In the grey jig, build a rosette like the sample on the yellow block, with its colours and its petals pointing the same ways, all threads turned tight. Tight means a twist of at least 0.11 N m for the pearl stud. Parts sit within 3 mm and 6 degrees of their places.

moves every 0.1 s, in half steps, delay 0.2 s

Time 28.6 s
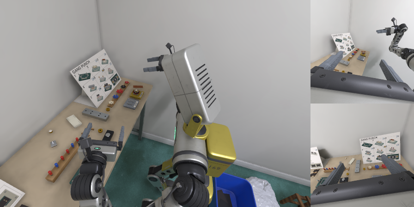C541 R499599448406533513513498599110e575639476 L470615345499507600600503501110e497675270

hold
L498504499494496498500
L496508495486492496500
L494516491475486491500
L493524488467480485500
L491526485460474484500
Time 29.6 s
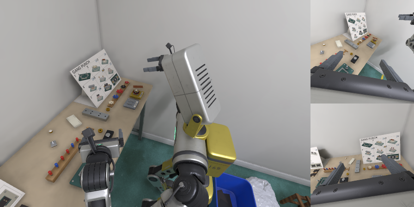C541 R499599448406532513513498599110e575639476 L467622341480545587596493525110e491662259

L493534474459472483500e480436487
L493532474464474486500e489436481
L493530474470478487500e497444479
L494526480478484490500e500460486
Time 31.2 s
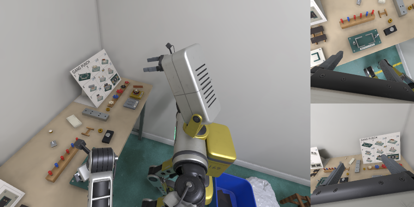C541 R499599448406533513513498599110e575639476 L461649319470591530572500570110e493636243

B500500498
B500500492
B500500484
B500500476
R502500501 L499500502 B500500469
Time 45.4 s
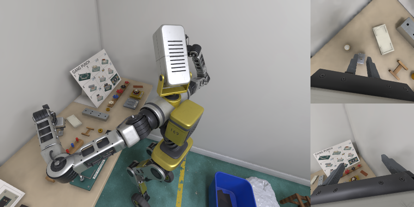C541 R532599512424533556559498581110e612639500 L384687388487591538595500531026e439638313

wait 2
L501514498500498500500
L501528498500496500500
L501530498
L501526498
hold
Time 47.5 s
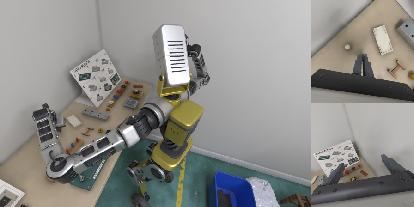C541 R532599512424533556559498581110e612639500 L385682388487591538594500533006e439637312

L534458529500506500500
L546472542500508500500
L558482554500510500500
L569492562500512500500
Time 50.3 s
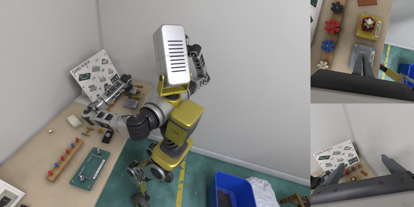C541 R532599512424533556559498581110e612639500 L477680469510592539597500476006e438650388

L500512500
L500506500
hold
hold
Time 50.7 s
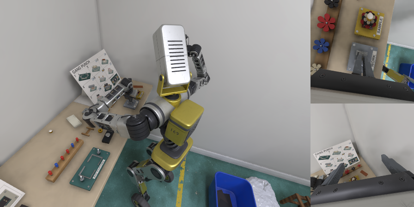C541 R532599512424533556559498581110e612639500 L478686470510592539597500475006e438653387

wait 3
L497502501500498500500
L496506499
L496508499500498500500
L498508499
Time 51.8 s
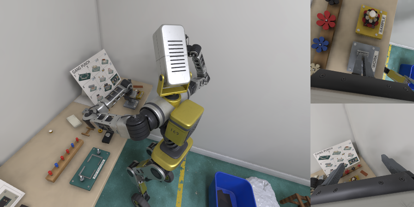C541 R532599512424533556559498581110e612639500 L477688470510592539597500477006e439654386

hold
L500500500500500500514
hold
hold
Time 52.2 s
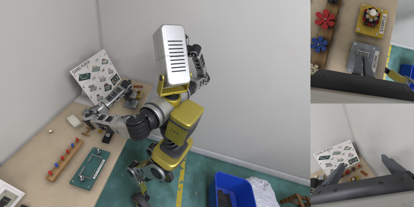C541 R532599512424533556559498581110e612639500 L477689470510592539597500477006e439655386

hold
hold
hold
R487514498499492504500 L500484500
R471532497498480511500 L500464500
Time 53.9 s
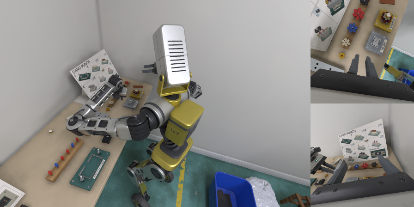C541 R493641507404529500504512599084e604666492 L460668446501591542600501497020e429646367

R434576491503502459500e404500545 L456498443500486500500
R431576488501502458495e388512532 L465498451500488500500
R431576488503502459500 L474498464500492500500
R432576487504502457500 L482498476500494500500
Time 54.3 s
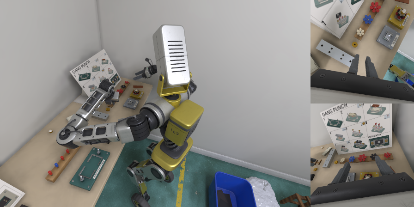C541 R478657504416555500506509599070e590661503 L449668433496591542600500508020e428645349

R432576487504502457500 L490500486
R434574488503502459500
R441568488502502463500
R447560489502500468500
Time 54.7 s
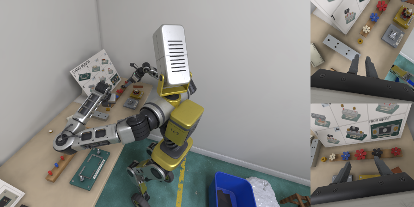C541 R463674501437578502509505599070e564664505 L446667428495591542599500512020e428643341

R457550493503500473500
R469540496503500481500
R481530500500502488500
R490520501500502493500
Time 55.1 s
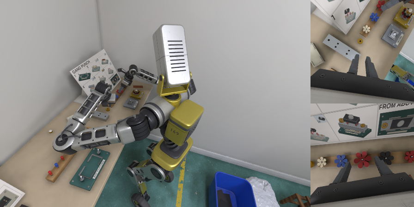C541 R452687499457590504510501600070e544663502 L446667428495591542599500512020e428643341

R496510499
R497506501
hold
hold
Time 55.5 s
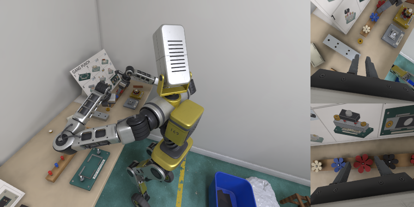C541 R450691499461592504511500599070e539662500 L446667428495591542599500512020e428643341

hold
R500500500500500500483
hold
hold
hold
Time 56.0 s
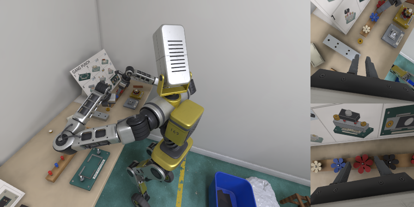C541 R449691499461592504511500599058e539662500 L446667428495591542599500512020e428643341

R500494500500500500494
R500482500
R505472496
R513474484
R525474469
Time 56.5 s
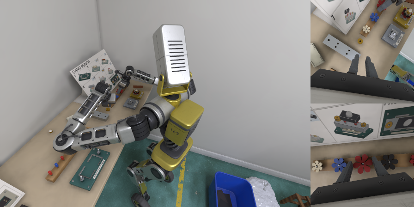C541 R449689499461592504511500599057e539662500 L446667428495591542599500512020e428643341

R538466453
R548462441e513508502
R553464434498502499500e510508499
R552470439498506499500e512492510
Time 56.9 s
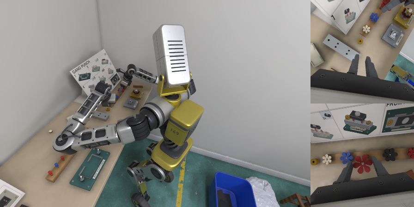C541 R455682492461592505511500599057e541661502 L446667428495591542599500512020e428643341

R547480447501508498500e515474522
R538490456501506498500e511476519
R529498466498506499500e508488510
R526504471498508499500e508488510
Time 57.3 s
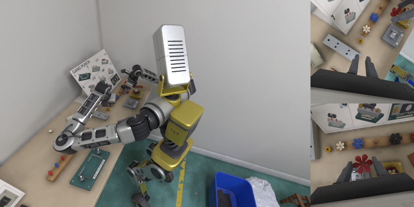C541 R466676479461592506514499599057e544660504 L446667428495591542599500512020e428643341

R529510471498510499500e509490508
R529518471500508500500
R521526478500506500500
R513528487500504500500
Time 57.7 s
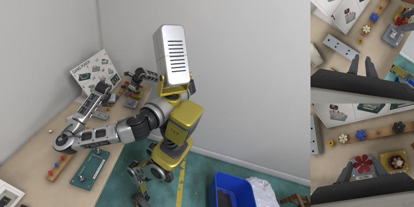C541 R472677472462592508520500598057e546657506 L446667428495591542599500512020e428643341

R506524494
R501516498500502500500
R500510500
R499506502
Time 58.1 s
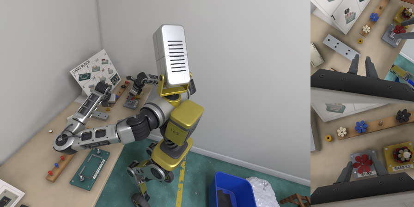C541 R475682469462592509524500597057e548660505 L446667428495591542599500512020e428643341

hold
R500500500
hold
hold
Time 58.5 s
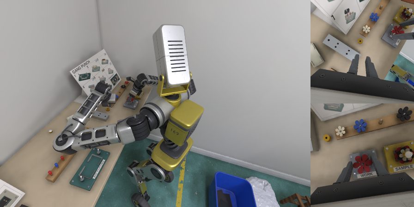C541 R475683469462592510524500597057e549660505 L446667428495591542599500512020e428643341

hold
R500502500
R502506501
R503510502
R502510501
R500510500
R499512502
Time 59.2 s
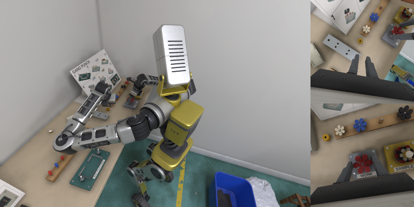C541 R476685469462592510524500597057e550661505 L446667428495591542599500512020e428643341

R499512502
R500512500
R500512500
R500512500
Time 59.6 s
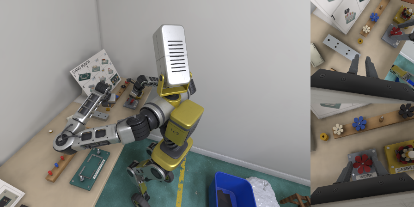C541 R475687469462592510524500597057e550662505 L446667428495591542599500512020e428643341

R500508500
hold
hold
R502502501500500500510
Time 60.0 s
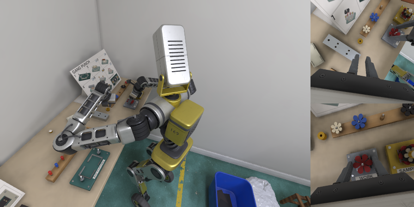C541 R475689469462592510524500597057e551663504 L446667428495591542599500512020e428643341

R502502501500500500509
R500502500
hold
hold
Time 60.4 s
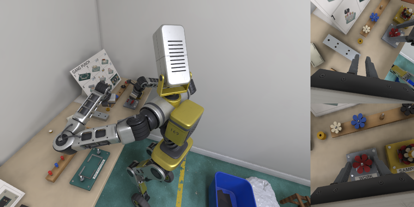C541 R476690469462592510524500597066e552663504 L446667428495591542599500512020e428643341

hold
R500480500
R499462502500502500497
R495454511500508500500
R490458522500514500500e481468511
R481466543500524500500e483460515
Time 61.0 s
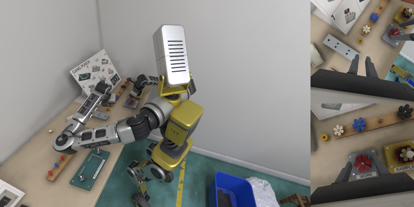C541 R475684470462592510526500597063e550661505 L446667428495591542599500512020e428643341

R473476563500538500497e483468511
R465486580500548500500e483470508
R460494591500554500500e478464507
R459498595500558500500
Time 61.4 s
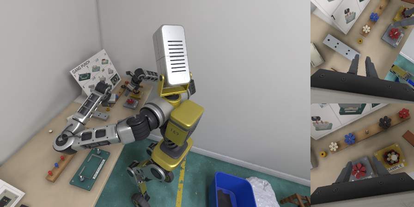C541 R471678481465592518547500588060e546654507 L446667428495591542599500512020e428644341

R460500594502558501500
R461502592502556501500
R465508587502554501500
R472520572502546501500
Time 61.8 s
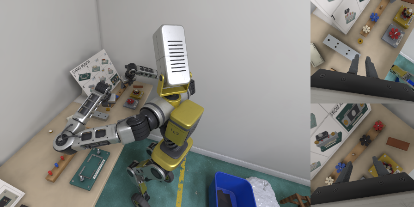C541 R462677501477592531579500561060e541649507 L446667428495591542599500512020e428644341

R477532557502536501500
R484542540502524501500
R489546524502514501500
R495540511500508500500
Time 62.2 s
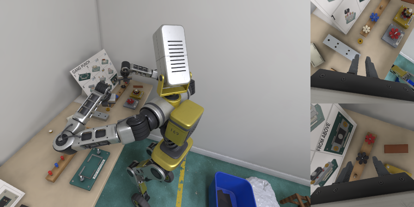C541 R456682516488592537595500532060e533648504 L446667428495591542599500512020e428644341

R498528503
R500516500
R500508500
hold
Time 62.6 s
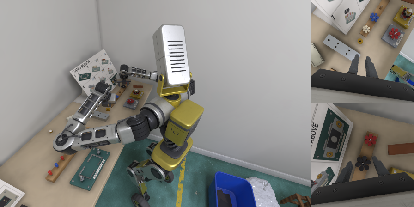C541 R455690518490592538596500527060e532651502 L446667428495591542599500512020e428644341

hold
hold
R500500500500500500483
hold
hold
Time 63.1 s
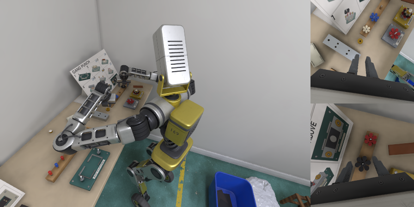C541 R455691518490592538596500527060e532651502 L446667428495591542599500512020e428644341

hold
R500490500500500500494
R500474500
R502460497500496500500
R505454489500490500500
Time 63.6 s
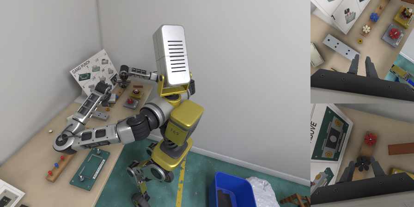C541 R455690518490592538596500527047e532650503 L446667428495591542599500512020e428644341

R509456479500480500500
R512464467500470500500
R517476456500460500500
R521484447500450500500
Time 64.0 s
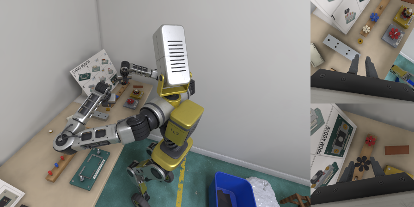C541 R456681516486592537594500535047e533647505 L446667428495591542599500512020e428644341

R524492442498446499500
R523498439498444499500
R523500439500444500500
R523502439500444500500
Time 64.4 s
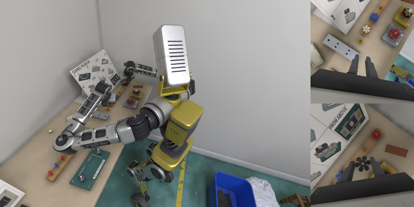C541 R461676503473592529572500569047e543648509 L446667428495591542599500512020e428644341

R524502437498444499500
R526500438498444499500
R526500438500444500500
R526502438500444500500
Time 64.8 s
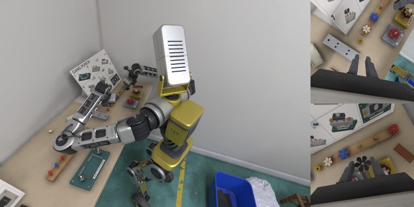C541 R466677491464592517541500591047e548648510 L446667428495591542599500512020e428644341

R525506440498446499500
R523510446498452499500
R522514455500460500500
R517518463500468500500
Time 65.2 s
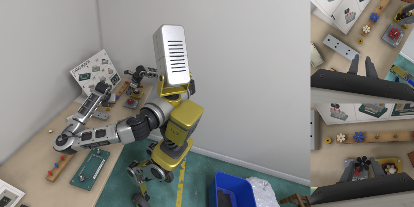C541 R471677478460592500500500600047e553649511 L446667428495591542599500512020e428644341

R512520474498476499500
R507518486498486499500
R503514495
R501510498
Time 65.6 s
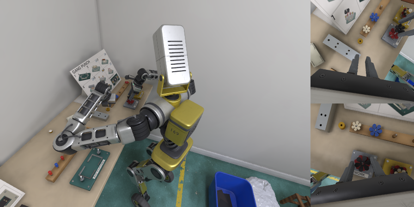C541 R475681469462592490475500597047e555651511 L446667428495591542599500512020e428644341

hold
hold
hold
hold
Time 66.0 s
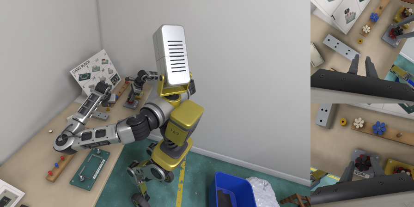C541 R476683469462592489473500596047e556652511 L446667428495591542599500512020e428644341

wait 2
R499502502
R499506502
R500510500
R500510500
R500510500
R500510500
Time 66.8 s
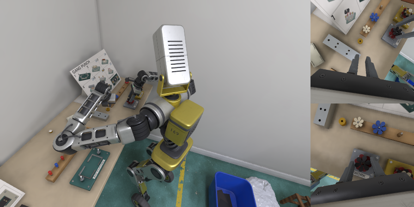C541 R475684469462592489473500596047e556652511 L446667428495591542599500512020e428644341

R500510500
R500508500
R500508500
R500510500
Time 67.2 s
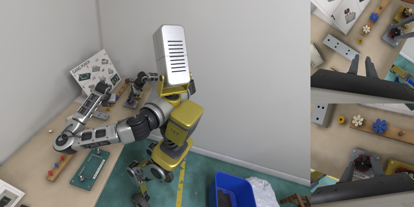C541 R475686469462592489473500596047e557653510 L446667428495591542599500512020e428644341

R500508500
R500504500
hold
hold
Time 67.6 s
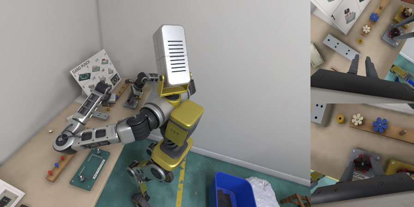C541 R475688469462592489473500596047e557654510 L446667428495591542599500512020e428644341

R500500500
hold
hold
hold
R500500500500500500510
R500500500500500500509
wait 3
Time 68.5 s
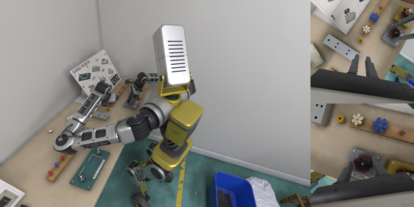C541 R475688469462592489473500596056e557654510 L446667428495591542599500512020e428644341

hold
R500484500 L498496513500494500504
R499466502 L497492527500486500515
R497446505 L494496549498474499500
R492432512500502500500 L491502568500462500515
R485432523500504500500 L488506583500456500500
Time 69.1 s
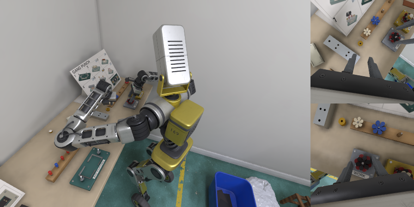C541 R475683469462592489473500596056e556652511 L445666432492591541598500520035e428644345

R478440538500506500500 L488510588500452500500
R469452551499508502500 L488518583500454500500
R461460563501512503500 L491526573500460500500
R455464573502514501500 L493538558500468500500
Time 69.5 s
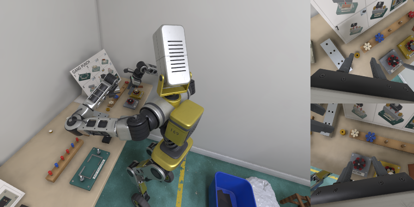C541 R471669475462592491476500597056e552646512 L443668450479591535586500551050e428644366

R452466581500514500500 L493546543500474500500
R451468582499514502500 L495554530500482500500
R451470582501516503500 L499558521500490500500
R450470584501516503500 L500554512
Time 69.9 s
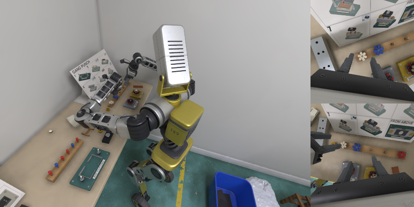C541 R462661492460592494486500599056e548641512 L441677462472592529572500569050e433647380

R450470584502514501500 L499546504503498499500
R452470581502514501500 L498534499
R456472574502514501500 L499522497500500500500
R463476564501512503500 L500512500
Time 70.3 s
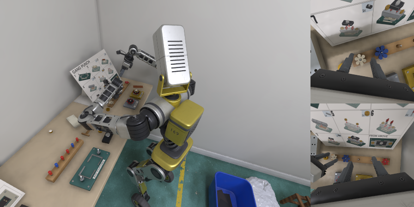C541 R451654510459591498497501600056e540635511 L441688464471591528569500572050e435652381

R468482553502510504500 L502508501
R476488540503508502500
R485490526502506501500
R491494513
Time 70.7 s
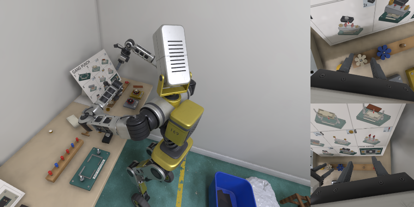C541 R443649523458591502505500600056e532628508 L441691464471591528570500572050e435653381

hold
hold
hold
L498500499500500500496
L497500498500500500483
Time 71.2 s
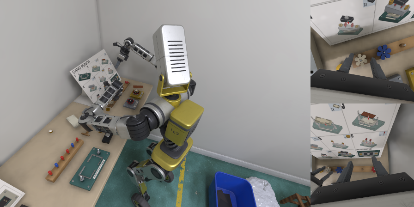C541 R441648526458591503507500600056e529626506 L441691464471591528570500572050e436653381

hold
hold
hold
L500498500500500500494
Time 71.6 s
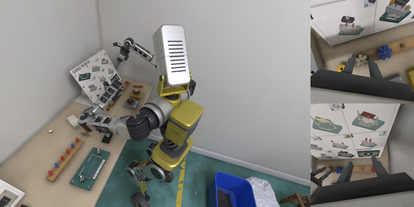C541 R442648526458591503507500600056e529626506 L441691463471591528570500572037e435653380

L500482500
L503466499
L506458502500506500500
L512458503500516500500
L522462507500528500500
